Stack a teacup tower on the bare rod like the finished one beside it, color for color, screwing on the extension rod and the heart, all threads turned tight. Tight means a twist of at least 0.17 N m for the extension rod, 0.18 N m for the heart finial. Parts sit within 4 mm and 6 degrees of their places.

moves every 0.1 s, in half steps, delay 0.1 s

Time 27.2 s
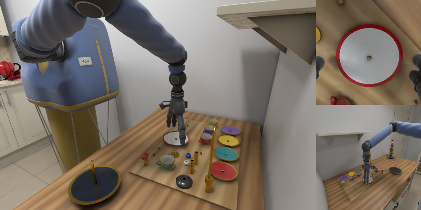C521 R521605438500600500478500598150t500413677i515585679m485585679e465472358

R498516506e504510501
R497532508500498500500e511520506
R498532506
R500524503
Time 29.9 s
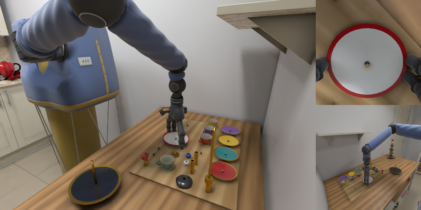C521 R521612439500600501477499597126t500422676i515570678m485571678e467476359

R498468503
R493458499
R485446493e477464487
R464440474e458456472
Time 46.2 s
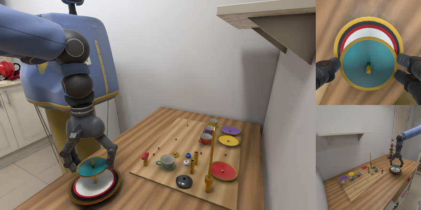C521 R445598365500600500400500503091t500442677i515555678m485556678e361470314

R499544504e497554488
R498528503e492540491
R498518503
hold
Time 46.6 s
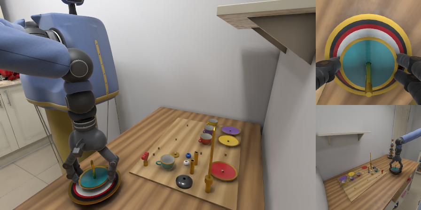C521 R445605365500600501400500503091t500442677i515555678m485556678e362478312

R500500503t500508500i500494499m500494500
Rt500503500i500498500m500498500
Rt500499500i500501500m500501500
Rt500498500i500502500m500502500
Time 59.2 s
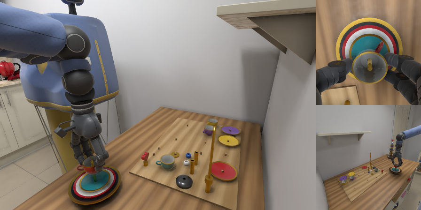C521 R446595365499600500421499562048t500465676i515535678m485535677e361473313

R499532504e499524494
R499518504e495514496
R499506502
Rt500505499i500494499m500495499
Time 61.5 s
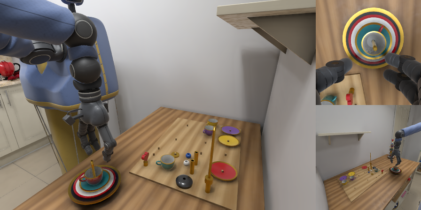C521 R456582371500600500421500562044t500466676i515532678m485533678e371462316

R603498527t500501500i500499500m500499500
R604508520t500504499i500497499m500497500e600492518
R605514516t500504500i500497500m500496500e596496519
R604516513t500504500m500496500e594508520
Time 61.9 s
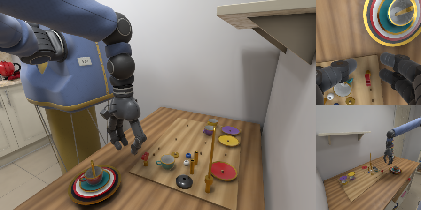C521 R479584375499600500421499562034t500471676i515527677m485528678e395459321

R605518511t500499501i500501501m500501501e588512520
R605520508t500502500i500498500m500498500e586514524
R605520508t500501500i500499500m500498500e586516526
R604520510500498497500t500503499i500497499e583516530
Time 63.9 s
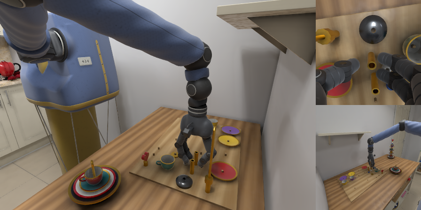C521 R531602380500600500421500561029t500474677i515525678m485525678e441470338

R500506503
hold
hold
R498496503t500505500i500496500m500496500
Rt500506499i500495500m500495500
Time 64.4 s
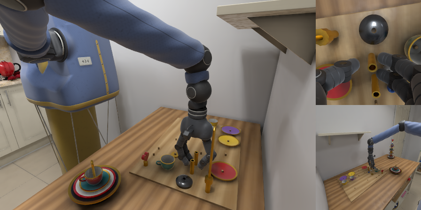C521 R531603380501600500421500561028t500474677i515525678m485525678e441471337

Rt500506499i500495500m500495500
Rt500506500i500495500m500495500
Ri500495500m500495500
Rt500504500i500495500m500495500
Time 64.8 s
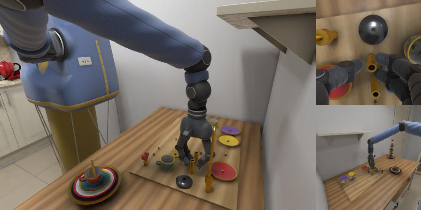C521 R531603380501600500421500561015t500481677i515518678m485519678e441471337

Rt500505500i500495500m500495500
Rt500505500i500495500m500495500
Rt500505500i500495500m500495500
Rt500501499i500499499m500499499
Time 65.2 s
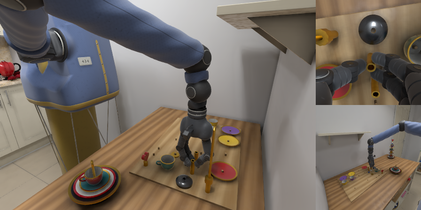C521 R531603380501600500421500561005t500486677i515514679m485514679e441471337

Rt500504498i500497498m500497498
Rt500507496i500495497m500495497
Rt500508497m500494498
hold
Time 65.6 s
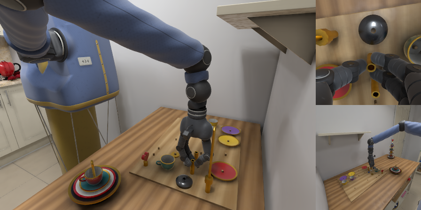C521 R531603380501600500421500561003t500487676i515512677m485513678e441471337

Rt500504499i500498500m500496499
hold
Rm500495498
R500496503t500504498
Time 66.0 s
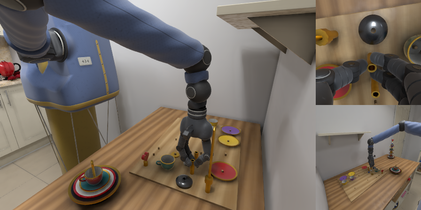C521 R531603380501600500421500561003t500487676i515512678m485514678e441471337

R500486503e500492503
R499476502
R499470502
R499468502
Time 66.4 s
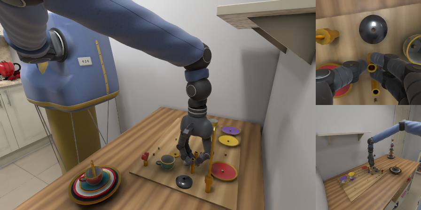C521 R531600380501600500421500561003t500487676i515512678m485514678e440468338

R493456502t500505498i500497499m500494498
R480446500500500503500
R451440495t500506497i500496498m500493497
R425444489500500503500e432468470
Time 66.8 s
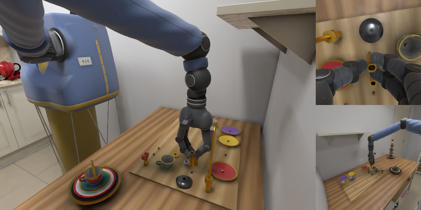C521 R528591379500600500421500561003t500488676i515512678m485513678e434462336

R404452486e417472463
R397460486502500501500t500507498i500497499e410480463
R395466484e406486462
R395470484e403488465
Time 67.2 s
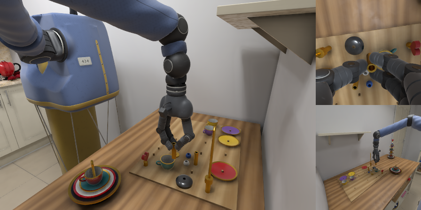C521 R508581376500600501421500561002t500488676i515511677m485513678e414456328

R395472484
R394472486499500502500
R394474486
R393478485500500500500e390506475
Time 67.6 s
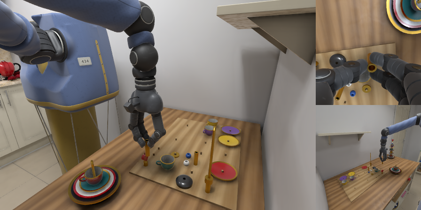C521 R485575372501600500421500561002t500488676i515511677m485513678e392455321

R393482485e389512479
R393484485e390520482
R395490484e390526485
R403494485e396528490
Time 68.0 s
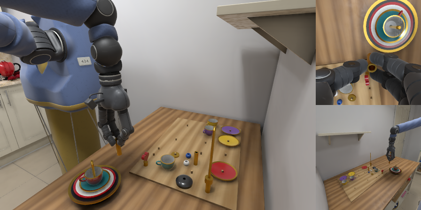C521 R462572368502600500421501561002t500488676i515511677m485513678e367458317

R422496490e418528494
R445496493e437522496
R472498496
Rt500505498i500498500m500493498
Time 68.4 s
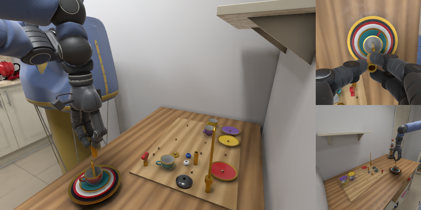C521 R447572365501600501421501561002t500488676i515511677m485513678e353462316

Rt500504498i500499500m500494498
hold
R498498503499500502500
R498504503496500505500
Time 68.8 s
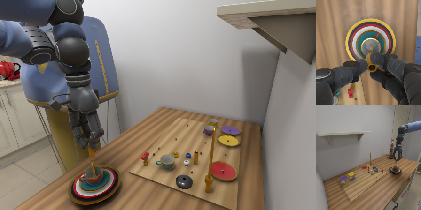C521 R447572365500600500421500561002t500488676i515512678m485514678e354462316

R499508504494500508500
R500510503494500508500
R499510502495500506500
R498510503
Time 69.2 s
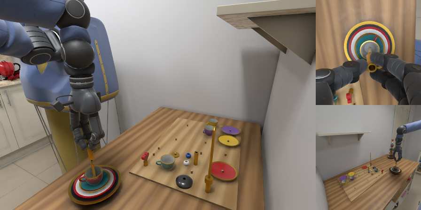C521 R447574365496600497421498561002t500488676i515512678m485514678e361460317

R498512503
R498520503
R500532503
R500550503e511524493
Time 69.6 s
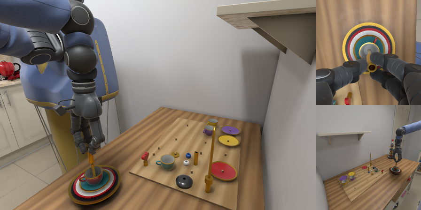C521 R446578365495600496421498561002t500488676i515512678m485514678e363463316

R500564503
R500560503
R498548503t500505498i500497499m500493498
R498530503t500506497m500492497
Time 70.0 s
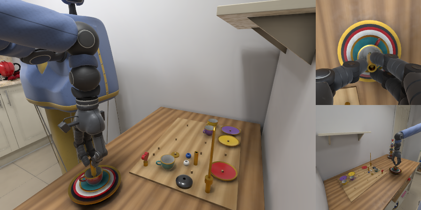C521 R446592365494600496421498561002t500488676i515512678m485514678e367468314

R498518503t500507497
R500506503t500505498i500498499m500494498
Rt500503499i500499500m500496499
Rt500501500m500499500
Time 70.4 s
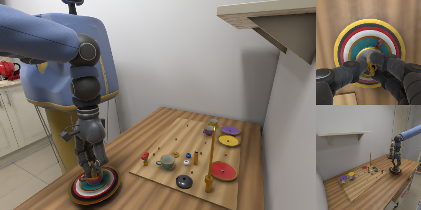C521 R446596365495600496421498561002t500488676i515511678m485513678e367470314

Rt500499500i500501500m500501500
Rt500498500i500502500m500502500
Rt500497500i500504500m500503500
Rt500496500i500505500m500504500
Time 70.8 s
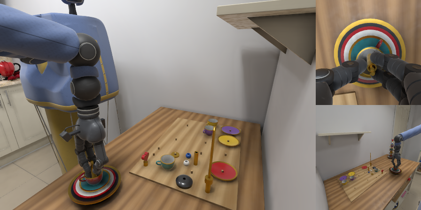C521 R446596365495600496421498561006t500485677i515513678m485516678e367470314

Rt500492500i500510500m500509500
Rt500493500i500509500
Rt500495500i500505500m500504500
hold
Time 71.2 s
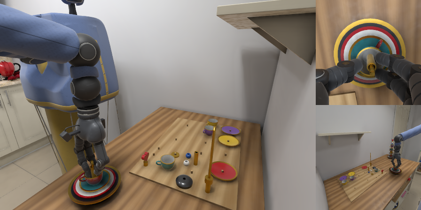C521 R446596365495600496421498561023t500477677i515522678m485523678e367470314

Rt500499500m500499500
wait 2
R500474503e492490504
R503450505e489476507
R519432518500504500500e507466511
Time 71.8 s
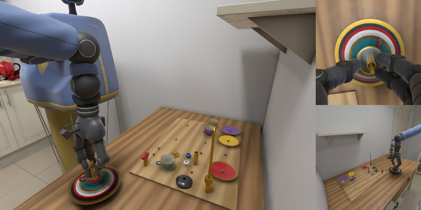C521 R447591365495600496421498561023t500477677i515522678m485522678e366467315

R538432532500506500500t500496500i500504500m500504500e533458513
R563448546500508500500t500487500i500512500m500512500e568458517
R580468557500510500500t500480500i500520500m500520500e594466520
R586484562500510500500t500475500i500525500m500525500e605480521
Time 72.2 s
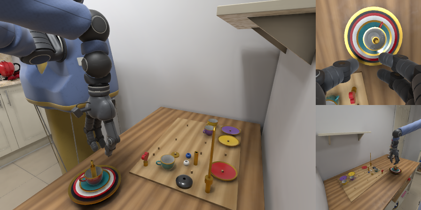C521 R459580374495600496425498566045t500465677i515533678m485533679e381457319

R586492562501510498500t500474500i500527500m500527500e601486523
R583500562501512498500t500476500i500524500m500524500e599490526
R583504560501512498500e597498528
R586506559501512498500e595502531
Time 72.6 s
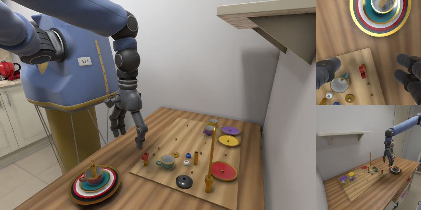C521 R478580387494600497431498572103t500436677i515562678m485562679e405454325

R588508559501512496500
R587510558501512496500
R585512556501514498500
R587512555501514498500e586516539
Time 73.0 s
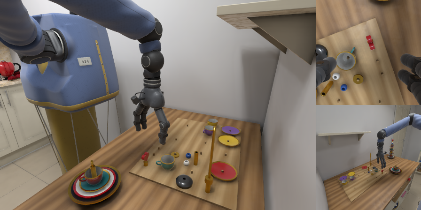C521 R497583399495600498438498579108t500434677i515564678m485564679e427456334

R589514555500514497500e584516542
R591514553501514496500e578514546
R589514552501514496500e576520546
R590514550500514497500e574522548
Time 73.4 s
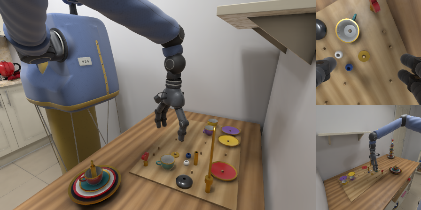C521 R517586410496600499447498585108t500434677i515564678m485564679e445458345

R590516547500514497500
R591514549500512497500
R591514549501512496500
R593514547499514494500
